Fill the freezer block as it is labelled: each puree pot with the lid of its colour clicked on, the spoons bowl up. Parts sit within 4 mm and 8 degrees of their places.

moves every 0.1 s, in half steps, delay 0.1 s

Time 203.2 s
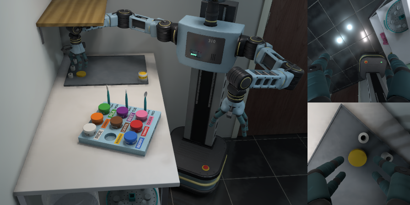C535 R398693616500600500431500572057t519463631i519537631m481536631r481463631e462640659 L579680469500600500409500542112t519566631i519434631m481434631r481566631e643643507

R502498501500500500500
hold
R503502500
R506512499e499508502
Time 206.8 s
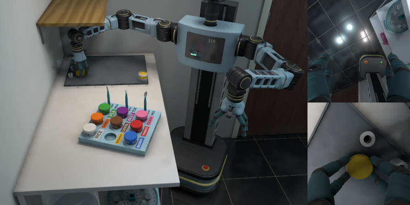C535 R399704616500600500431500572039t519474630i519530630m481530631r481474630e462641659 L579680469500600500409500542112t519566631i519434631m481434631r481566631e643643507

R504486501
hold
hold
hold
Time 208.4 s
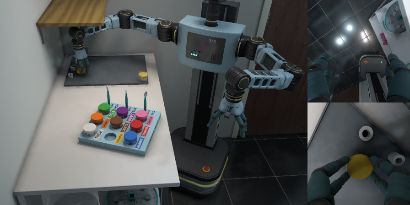C535 R402702618500600499433501574039t519474630i519530630m481530631r481474630e465640659 L576679465500600500411500545112t519566631i519434631m481434631r481566631e643643503

B533538452
B538543444
B542547438
B544549435
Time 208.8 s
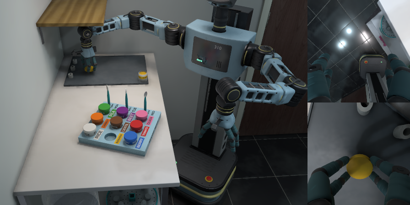C535 R413701623500600500445500583039t519474630i519530630m481530631r481474630e479640656 L563680447500600500418500557112t519566631i519434631m481434631r481566631e635643477

B545549435
B544548436
B541545440
B537541446
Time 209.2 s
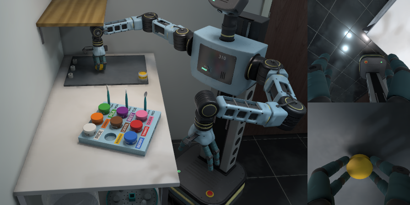C535 R427702629500600500462500592039t519474630i519530630m481530631r481474630e499641649 L541680427500600500431500572112t519566631i519434631m481434631r481566631e617643443

B531535454
B524528463
B517520474
B509511486
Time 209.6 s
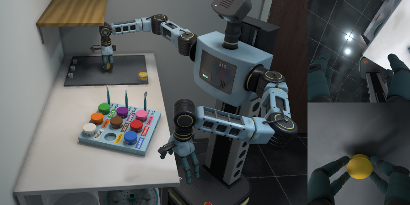C535 R438701631500600500474500597039t519474630i519530630m481530631r481474630e513640641 L525680416500600500440500580112t519566631i519434631m481434631r481566631e601643421

hold
hold
hold
hold
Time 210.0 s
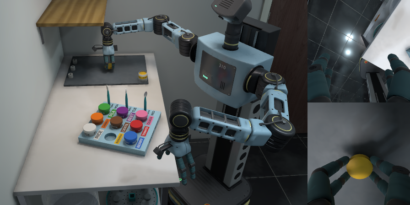C535 R439702632500600500475500597039t519474630i519530630m481530631r481474630e515640640 L523679416500600500442500581112t519566631i519434631m481434631r481566631e598643417

hold
hold
Ri501485497m501485497r501513497
hold
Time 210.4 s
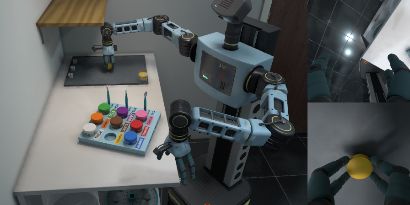C535 R439702632500600500475500597039t519474630i519530630m481530631r481474630e515640639 L523680415500600500442500581112t519566631i519434631m481434631r481566631e597643417

hold
hold
hold
R513494493
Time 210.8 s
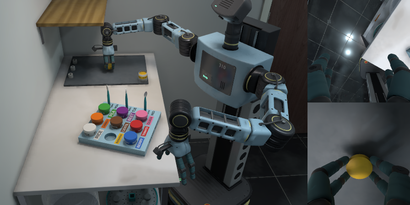C535 R439702632500600500475500597039t519474631i519529630m481529631r481474631e515640639 L523680416500600500442500581112t519566631i519434631m481434631r481566631e597643417

R528492487
R555484472500498500500
R578478459500496500500
R599474448500496500500
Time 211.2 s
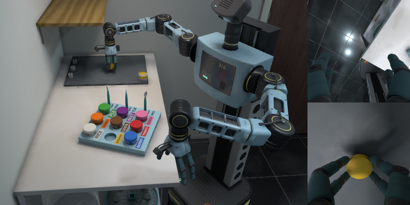C535 R444700629500600500475500597039t519474631i519529630m481529631r481474631e519640641 L523680416500600500442500581112t519566631i519434631m481434631r481566631e597643417

R608472443500496500500e581492526
R614470439498496499500
R614470439498494499500
R615470440
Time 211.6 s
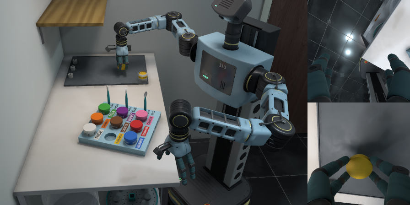C535 R462696619499600500472499596039t519474631i519529630m481529631r481474631e533638646 L523680416500600500442500581112t519566631i519434631m481434631r481566631e597642417

R615470440500494497500
R611472442e569498503
R602474448500496497500e561502500
R579480458e548504500
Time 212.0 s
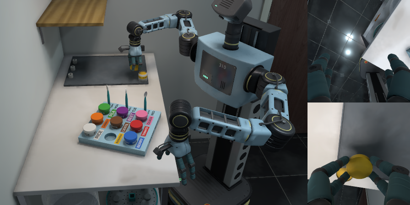C535 R481691609499600501469499595039t519474631i519529630m481529631r481474631e546636647 L523680416500600500442500581112t519566631i519434631m481434631r481566631e597642417

R556486470e531504499
R532492485e514504498
R515496494e506500499
R506498499498498499500
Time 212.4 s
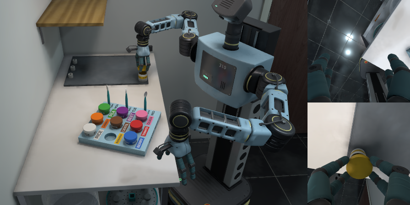C535 R490689604499600501469499595039t519474631i519529630m481529631r481474631e553637647 L523680415500600500442500581112t519566631i519434631m481434631r481566631e597643417

hold
hold
hold
R503512500t499511498i501480495m501480495r501519495
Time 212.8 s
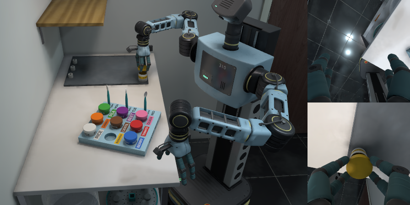C535 R490688604500600500468500595039t519474631i519529630m481529631r481474631e554636647 L523680416500600500442500581112t519566631i519434631m481434631r481566631e597643417

R503524500500500497500t499512497i501479494m501479494r501520494
R504534498i501479494m501479494r501521494
R501536498i501480494m501480494r501521494
R503532500
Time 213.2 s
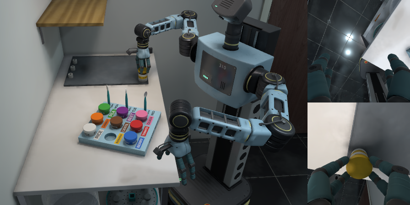C535 R490693604501600500468500595038t518474631i519529630m481529631r481474631e553636647 L523680416500600500442500581112t519566631i519434631m481434631r481566631e597643417

R503528500
R503524500
R503524500
R503524500
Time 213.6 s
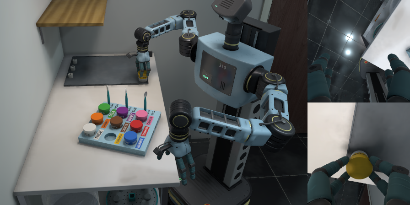C535 R490697604501600500468500595038t518474631i519529630m481529631r481474631e553635647 L523680415500600500442500581112t519566631i519434631m481434631r481566631e597643417

R502528501
R502528501500500500500
R502524501e497508500
R502514504
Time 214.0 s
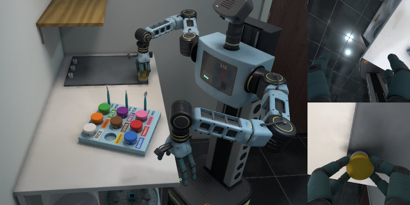C535 R490698604500600501468499595038t518475630i519530630m481530630r481476630e552635647 L524680415500600500442500581112t519566631i519434631m481434631r481566631e597643417

R502500504
R502480504
R502460501
R502450501t500512496i500480495r500520493
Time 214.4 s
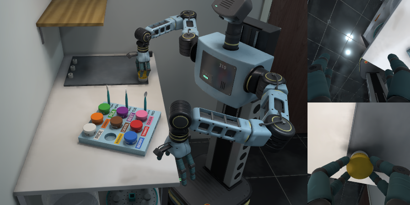C535 R490696604500600500468500595038t518475630i519529630m481529630r481475631e553636647 L523680415500600500442500581112t519566631i519434631m481434631r481566631e597643417

R503452500
R503470500
R503484500
hold
